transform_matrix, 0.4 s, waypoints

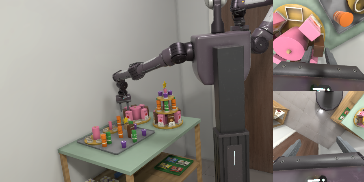R 375 -236 522, 0 0 -100, 0 100 0, 110. L 523 597 98, 21 3 -98, -12 99 0, 39. Base. Camera -1534 467 730, 97 1 -23, -1 -99 -10
right matrix: -1.000 0.001 -0.002 0.375 0.001 1.000 -0.001 -0.236 0.002 -0.001 -1.000 0.522; gripper: 0.110
left matrix: -0.972 -0.117 0.206 0.523 -0.114 0.993 0.025 0.597 -0.208 0.001 -0.978 0.098; gripper: 0.039
base: 0.000 0.000 0.000

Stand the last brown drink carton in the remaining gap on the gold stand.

right matrix: -1.000 0.001 -0.002 0.375 0.001 1.000 -0.002 -0.237 0.002 -0.002 -1.000 0.522
left matrix: -0.981 -0.008 0.195 0.508 -0.008 1.000 0.003 0.594 -0.195 0.001 -0.981 0.149
